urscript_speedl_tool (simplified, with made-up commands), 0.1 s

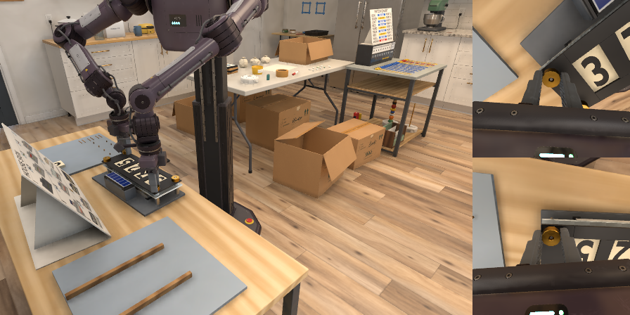R -440 541 1131, 0 100 0, 83 0 -56, 26. L -263 539 864, 0 100 0, -5 0 100, 25. Base. Camera 618, -1 46 89, 100 1 0

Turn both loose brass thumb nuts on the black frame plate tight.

right: speedl(in_tool([0.000, 0.000, 0.000, 0.00, 0.00, 0.20]), a=5)
right: rq_move(161)
left: speedl(in_tool([0.000, 0.000, 0.000, 0.00, -0.01, 0.16]), a=5)
left: rq_move(162)
set_base([0.000, 0.000, 0.00])
